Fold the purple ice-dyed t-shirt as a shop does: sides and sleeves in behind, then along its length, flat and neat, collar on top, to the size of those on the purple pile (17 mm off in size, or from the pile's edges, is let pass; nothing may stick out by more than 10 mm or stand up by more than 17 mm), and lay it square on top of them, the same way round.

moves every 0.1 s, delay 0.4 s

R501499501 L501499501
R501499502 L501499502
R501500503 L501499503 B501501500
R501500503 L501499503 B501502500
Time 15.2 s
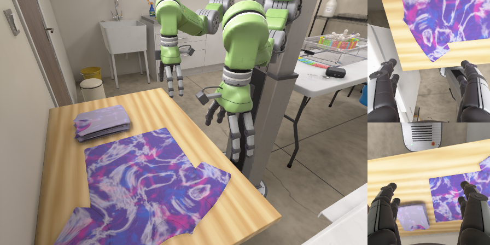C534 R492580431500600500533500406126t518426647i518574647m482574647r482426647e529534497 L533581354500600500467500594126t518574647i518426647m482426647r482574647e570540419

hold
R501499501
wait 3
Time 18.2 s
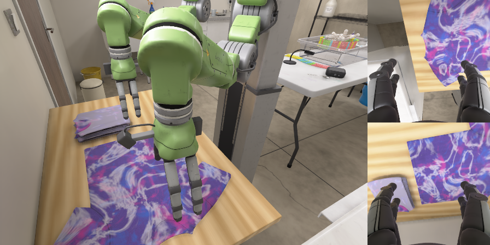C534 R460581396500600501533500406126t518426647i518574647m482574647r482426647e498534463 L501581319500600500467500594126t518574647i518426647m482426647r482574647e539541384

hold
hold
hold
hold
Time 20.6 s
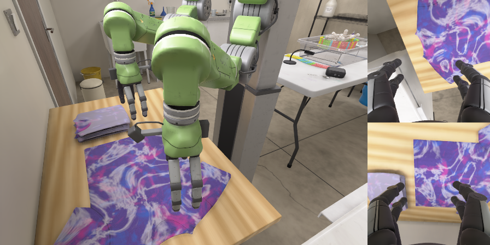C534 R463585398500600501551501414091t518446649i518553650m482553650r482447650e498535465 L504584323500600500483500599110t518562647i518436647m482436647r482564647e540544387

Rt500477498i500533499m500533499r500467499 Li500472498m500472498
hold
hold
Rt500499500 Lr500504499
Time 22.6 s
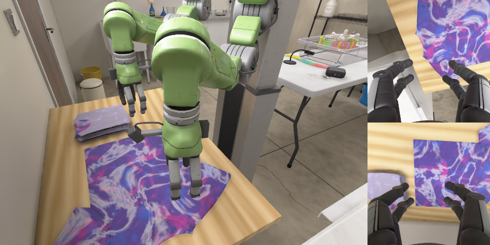C534 R463585398500600501551501414075t518452647i518543647m482543647r482457647e498535465 L504584323500600500483500599074t518548647i518458647m482458647r482540646e540545388

hold
hold
L500499501t500498500i500499500m500499500r500499500
L495499499500501500500t500495500i500504500m500504500r500495500
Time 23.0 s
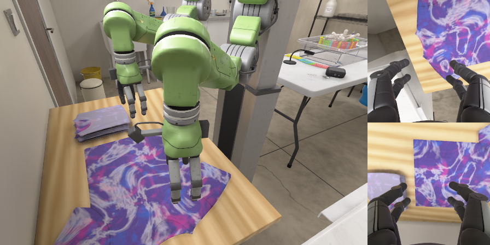C534 R463585398500600501551501414088t518447647i518551647m482551647r482449647e498535465 L504584323500600500483500599086t518552647i518450647m482450647r482549647e540545388

L489499498500502500500t500493500
L485500498500503500500t500495500r500495500e495496493
L483500499500504500500t500498500i500504500m500504500r500495500
L481500503500505500500i500504500m500504500
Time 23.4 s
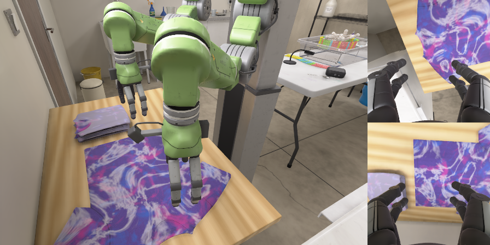C534 R463585398500600501551501414094t518445647i518555647m482555647r482445647e498535465 L504584323500600500483500599092t518553647i518446647m482446647r482554646e540544387

L481500507500505501500t500499500i500504500m500504500r500496500
L482501511500504501500t500498500i500504500m500504500
L483501514500504500500t500497500i500504500m500504500r500497500
L486501516500503500500t500497500i500504500m500504500
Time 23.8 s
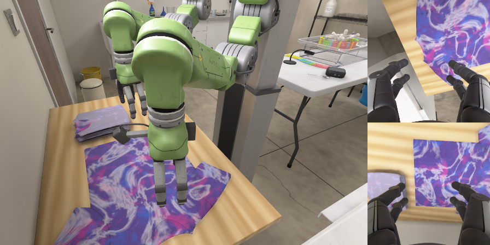C534 R462584398500600501551500414094t518445647i518555647m482555647r482445647e498535465 L498584322501600500488500599082t518548647i518450647m482450647r482547646e538543384

L489500514500503500500t500497500
L494500509t500499500i500503500m500503500r500496500
Lt500492500i500514499m500514499r500486499
L500500502500500501500t500499500i500500499m500500499r500500501
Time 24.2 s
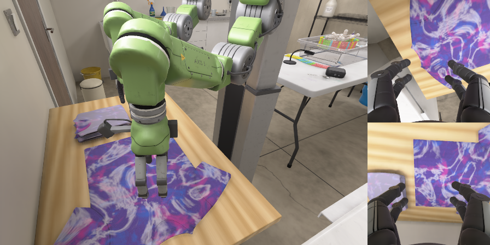C534 R463585398500600501551501414094t518445647i518555647m482555647r482445647e498535465 L490585326501600500494500600075t518546647i518455647m482455647r482544646e536543383

Li500498500m500498500r500503500
L501499501i500493500m500493500
hold
hold
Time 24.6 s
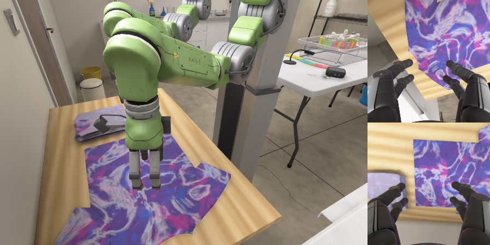C534 R462585398500600501551500414094t518445647i518555647m482555647r482445647e498535465 L487585329501600500496500600063t518541647i518463647m482463647r482537646e536543384

L501499502
L502498502
hold
L501499501
hold
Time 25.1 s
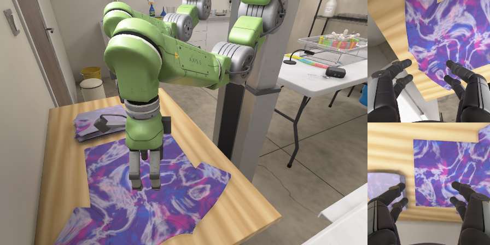C534 R462585398500600501551500414094t518445647i518555647m482555647r482445647e498535465 L487585329500600500496500600070t518543647i518457646m482457646r482543646e536543384

hold
R502501504500497500500t500505500i500496500m500496500r500504500 L499500506500502500500
R503503507500495500500t500509500i500491500m500491500r500509500 L499501512500504500500t500499500i500501500m500501500r500499500
R503504509500493500500t500503500i500499500m500499500r500501500 L499502516500506500500
R503505510500492500500t500502500i500496500m500496500r500504500e504506507 L499502517500506500500
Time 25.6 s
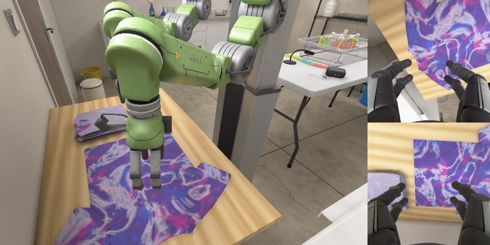C534 R463585398500600501551500414094t518445647i518555647m482555647r482445647e498535465 L488585329500600500496500600070t518543647i518457646m482457646r482543646e537543385

R503505510500491500500i500499500m500499500r500501500 L499502517500507500500t500495500i500507500m500507500r500493500
R504506511500490500500t500501500i500496500m500496500r500504500 L499503518500507500500t500498500i500502500m500502500r500498500
R501500501500500500500t500503500 L501499501500500500500t500495500i500508500m500508500r500492500
Rt500510500i500484499m500484499r500516499 L502499494t500489498i500515498m500515498r500485498
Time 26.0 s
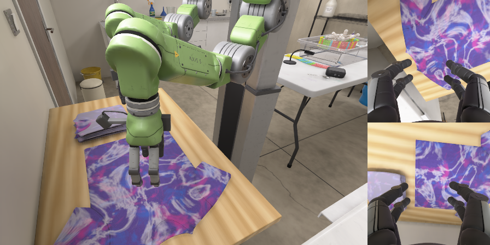C534 R463586400501600501557501418083t518451647i518550647m482550647r482450647e499535467 L487586333500600500501500600069t518542647i518457646m482457646r482542646e538543387

Rt500521498i500470495m500470495r500530495 Lt500484497i500522496m500522496r500478496
R500500500t500528495i500460490m500460490r500540490
Rt500522495i500471492m500471492r500529492
Rt500487502i500520504m500520504r500480504 Lt500511502i500485503m500485503r500515503
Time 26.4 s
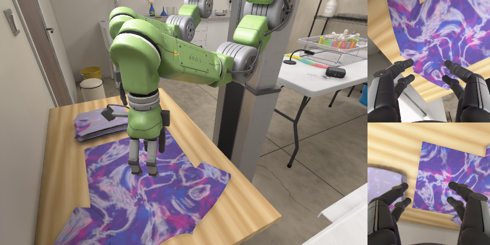C534 R464588403501600501564500423081t518451647i518548647m482548647r482452647e500537469 L486587338500600500508500600062t518539647i518461646m482461646r482538646e540544389

Rt500485504i500525507m500525507r500475507 Lt500510503i500484504m500484504r500516504
R501499501t500481503i500529506m500529506r500471506 Lt500514502i500480503m500480503r500520503
Rt500488501i500518501m500518501r500482501 Lt500508501r500512501
Rt500491500 Li500493500m500493500r500507500
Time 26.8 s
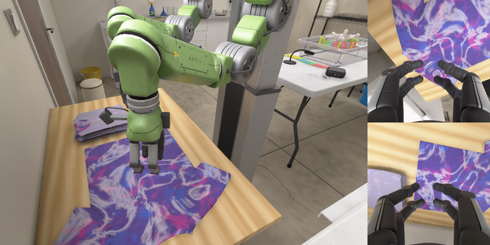C534 R464587402501600501562501421018t518478643i518512640m482512640r482488640e500537468 L486587336500600500506500600026t518524644i518482643m482482643r482518643e539544388

Rt500494500
hold
R500499502 L500499502
R498499504 L499499503 B499502500
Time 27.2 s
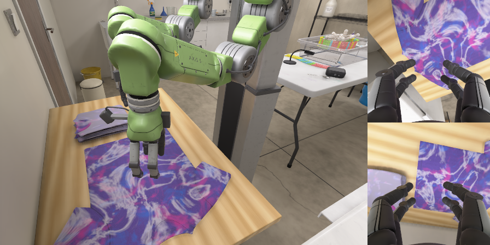C534 R464587402501600501562501421065t518459647i518540647m482540647r482460647e500537468 L486586336500600500506500600059t518538647i518463647m482463647r482537647e539544388

R497500505 L497499505 B498505500
R497500505 L497499505 B497506500
L499500503 B498505500
hold
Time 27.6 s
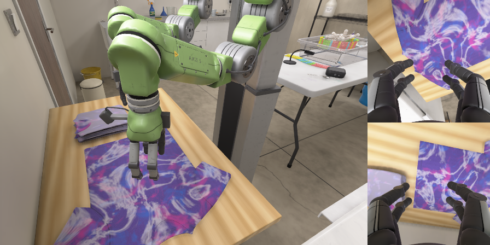C534 R464587402501600501562501421077t518453647i518546647m482546647r482454647e500537468 L486586336500600500506500600064t518540647i518460647m482460647r482540647e539544388

hold
hold
hold
hold
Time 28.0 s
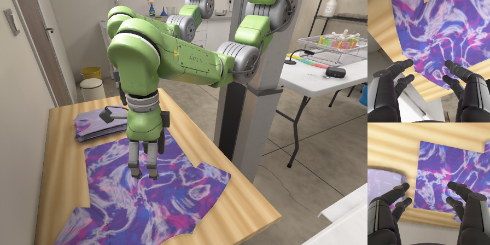C534 R464587402501600501562500421077t518453647i518547647m482547647r482453647e502537467 L486586336500600500506500600064t518540647i518460647m482460647r482540647e541543387

hold
hold
hold
Re500499500 Le499505499
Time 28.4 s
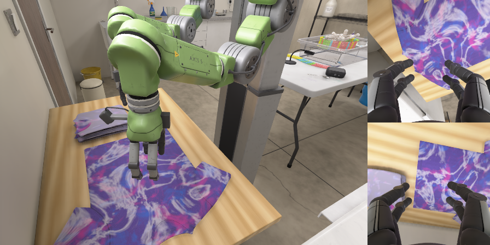C534 R464587402501600501562500421077t518453647i518547647m482547647r482453647e502537467 L486586336500600500506500600064t518540647i518460647m482460647r482540647e541543386

hold
hold
hold
hold
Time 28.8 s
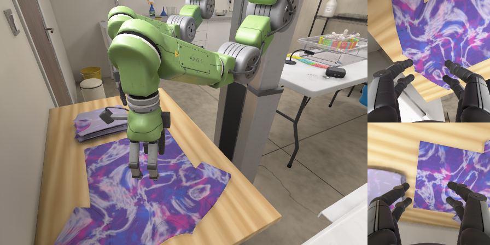C534 R464587402501600501562501421077t518453647i518547647m482547647r482453647e501537467 L486586336500600500506500600064t518540647i518460647m482460647r482540647e541544387

hold
B498505500
B492516500
B485531500
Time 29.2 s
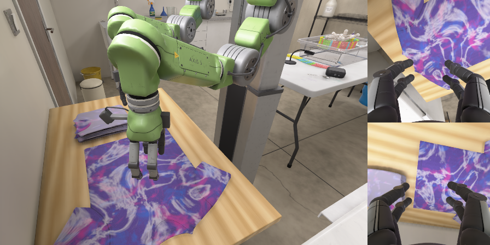C534 R464587402501600501562501421077t518453647i518547647m482547647r482453647e502537467 L486586336500600500506500600064t518540647i518460647m482460647r482540647e541545386

B480542500
B477549500
B475551500
B477547500
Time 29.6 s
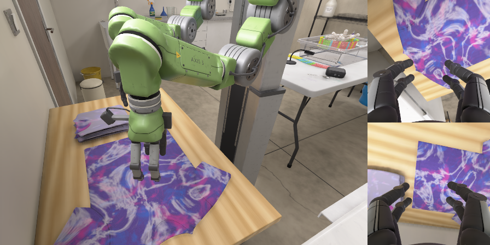C534 R466587400501600501562500421077t518453647i518547647m482547647r482453647e503537465 L488586334501600500506500600064t518540647i518460647m482460647r482540647e543545384

B483537500
B490522500
hold
hold
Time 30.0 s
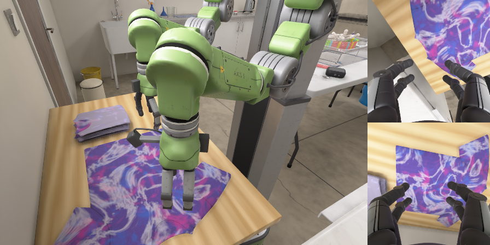C534 R484587383500600502562501421078t518453647i518547647m482547647r482453647e519537450 L506587317500600500506500600064t518540647i518460647m482460647r482540647e558545370

hold
hold
hold
hold
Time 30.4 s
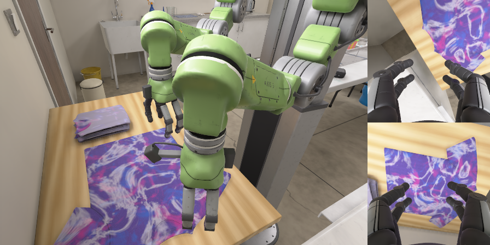C534 R490587377500600502562501421078t518453647i518547647m482547647r482453647e527537443 L512586310500600500506500600064t518540647i518460647m482460647r482540647e566545361

hold
hold
hold
hold
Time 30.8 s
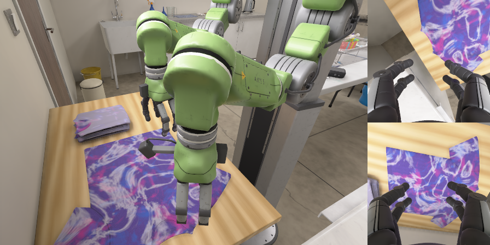C534 R488587378501600501562500421078t518453647i518547647m482547647r482453647e526537443 L511586312500600500506500600064t518540647i518460647m482460647r482540647e565545362

R500501504500498500500t500501500i500499500m500499500r500501500 L496500507500502500500t500499500i500501500m500501500r500499500
R501503506500495500500t500507500i500494500m500494500r500506500 L492502511500504500500t500493500i500507500m500507500r500493500
R501504508500493500500t500512500i500489500m500489500r500511500 L490503514500505500500t500488500i500512500m500512500r500488500
R501504509500492500500t500511500i500489500m500489500r500511500 L489503515500506500500t500488500i500512500m500512500r500488500
